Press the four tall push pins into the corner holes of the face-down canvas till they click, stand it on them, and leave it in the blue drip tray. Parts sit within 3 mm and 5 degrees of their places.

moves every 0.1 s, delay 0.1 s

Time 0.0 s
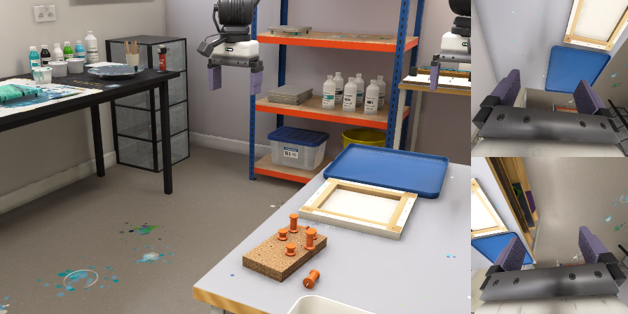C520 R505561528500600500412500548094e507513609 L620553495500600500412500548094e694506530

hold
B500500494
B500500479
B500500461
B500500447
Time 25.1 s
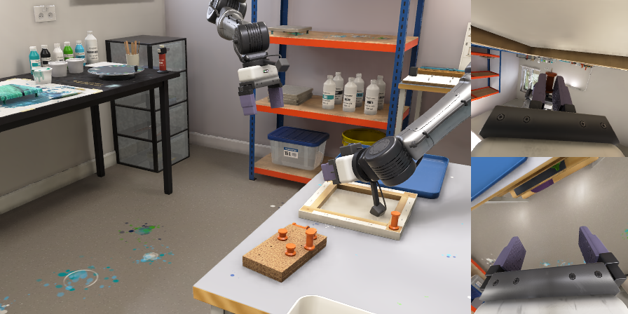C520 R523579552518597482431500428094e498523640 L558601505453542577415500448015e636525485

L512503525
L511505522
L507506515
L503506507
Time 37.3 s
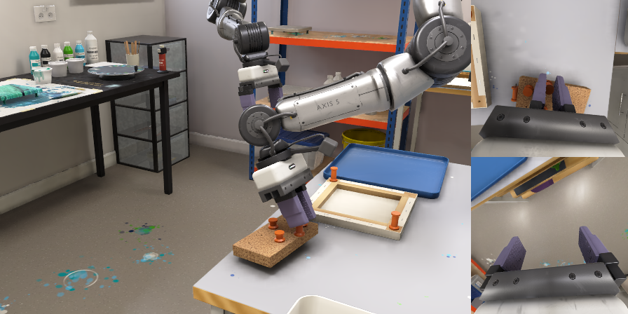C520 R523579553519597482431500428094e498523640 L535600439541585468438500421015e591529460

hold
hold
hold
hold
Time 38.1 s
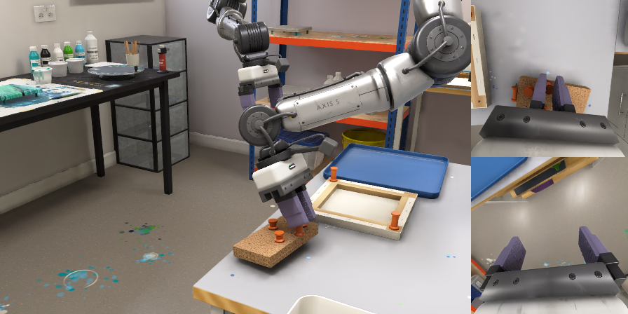C520 R523579553519597482431500428094e498523640 L535600439541585468438500421015e591529460

hold
hold
hold
hold
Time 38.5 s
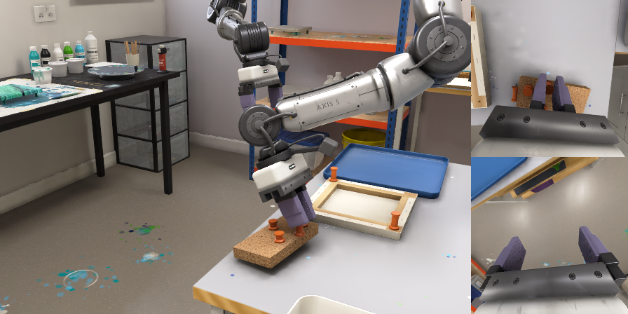C520 R523579553519597482431500428094e498523640 L535600439541585468438500421015e591529460

hold
hold
hold
hold
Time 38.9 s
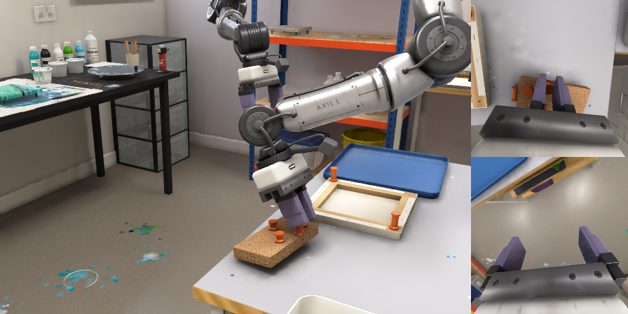C520 R523579553519597482431500428094e498523640 L535600439541585468438500421015e591529460

hold
hold
hold
hold
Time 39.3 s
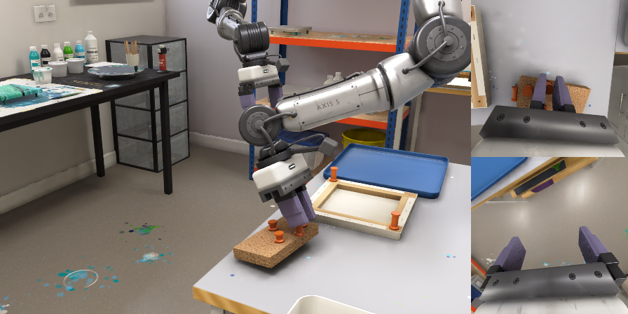C520 R523579553519597482431500428094e498523640 L535600440541585468438500421015e591529460

hold
hold
hold
hold
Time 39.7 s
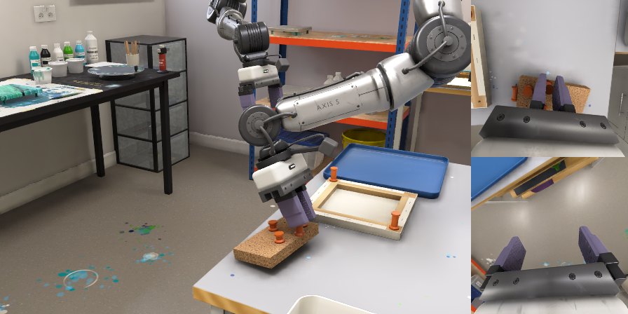C520 R523579553519597482431500428094e498523640 L535600439541585468438500421015e591529460

hold
hold
hold
hold
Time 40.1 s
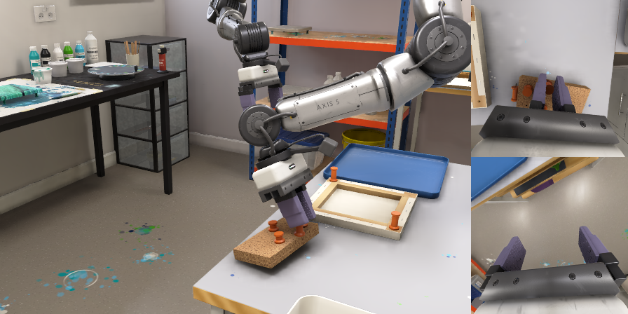C520 R523579553519597482431500428094e498523640 L535600439541585468438500421015e591529460

hold
hold
hold
hold
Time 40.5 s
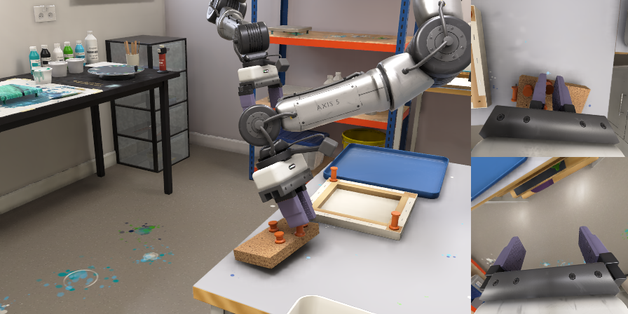C520 R523579553519597482431500428094e498523640 L535600439541585468438500421015e591529460

hold
hold
hold
hold
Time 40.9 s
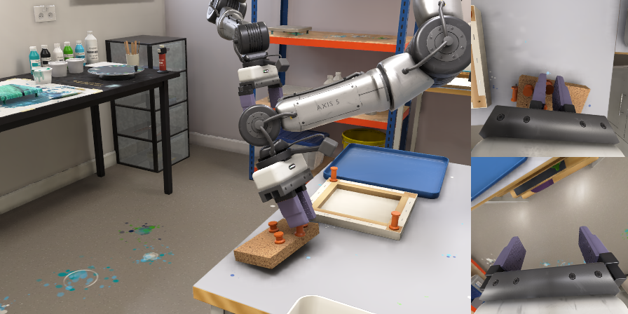C520 R523579553519597482431500428094e498523640 L535600439541585468438500421015e591529460

hold
hold
hold
hold
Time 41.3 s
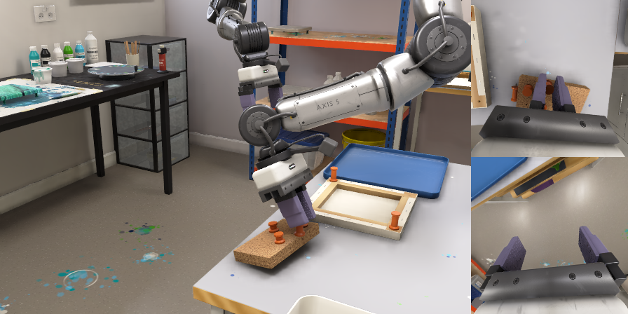C520 R523579553519597482431500428094e498523640 L535600440541585468438500421015e591529460

hold
hold
hold
hold
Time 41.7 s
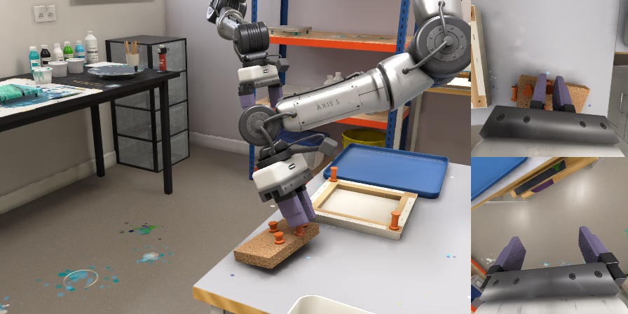C520 R523579553519597482431500428094e498523640 L535600439541585468438500421015e591529460

hold
hold
hold
hold
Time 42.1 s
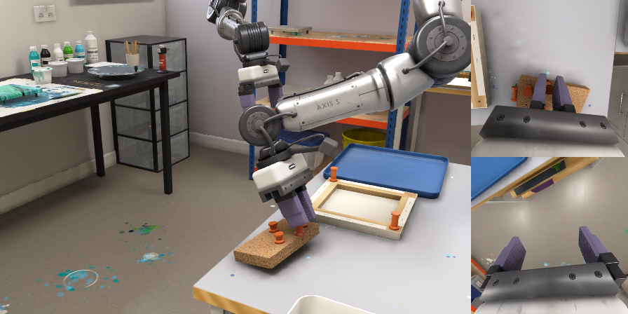C520 R523579553519597482431500428094e498523640 L535600439541585468438500421015e591529460

hold
hold
hold
hold
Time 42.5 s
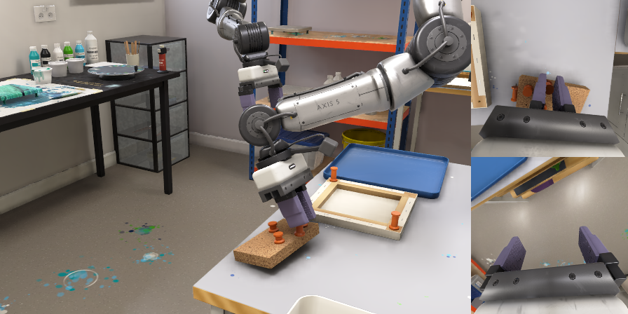C520 R523579553519597482431500428094e498523640 L535600439541585468438500421015e591529460

hold
hold
hold
hold
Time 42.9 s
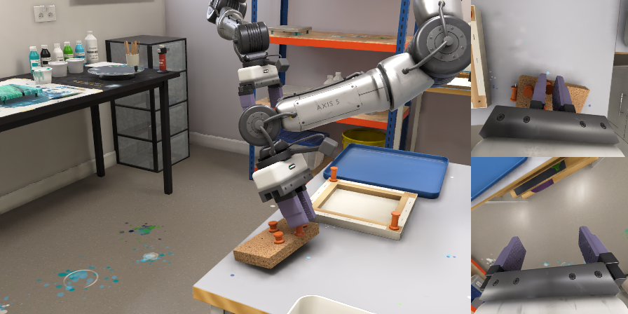C520 R523579553519597482431500428094e498523640 L535600439541585468438500421015e591529460

hold
hold
hold
hold
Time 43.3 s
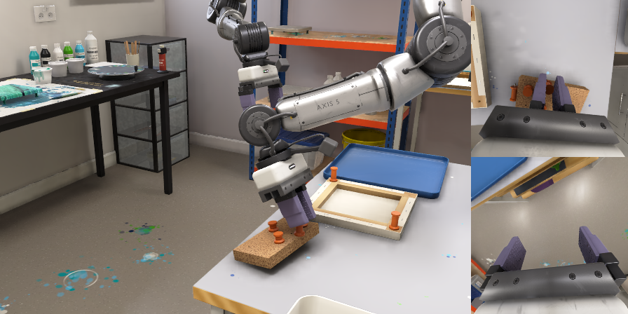C520 R523579553519597482431500428094e498523640 L535600439541585468438500421015e591529460

hold
hold
hold
hold
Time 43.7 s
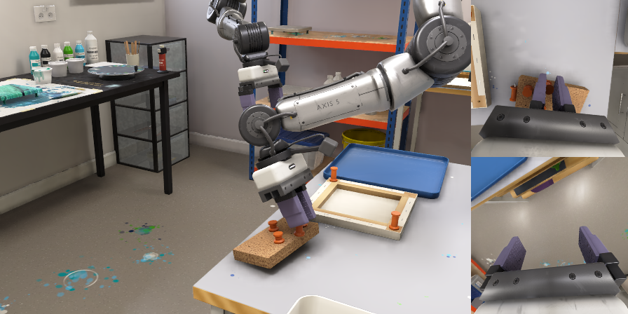C520 R523579553519597482431500428094e498523640 L535600439541585468438500421015e591529460

hold
hold
hold
hold
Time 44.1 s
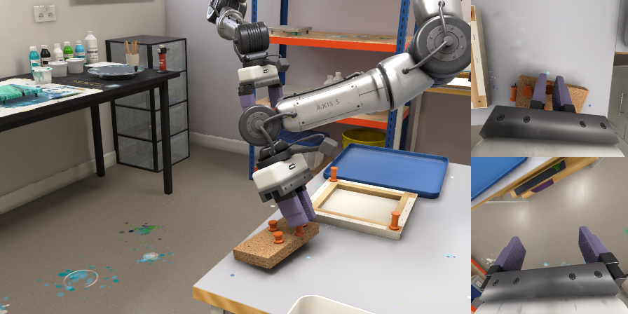C520 R523579553519597482431500428094e498523640 L535600439541585468438500421015e591529460

hold
hold
hold
hold
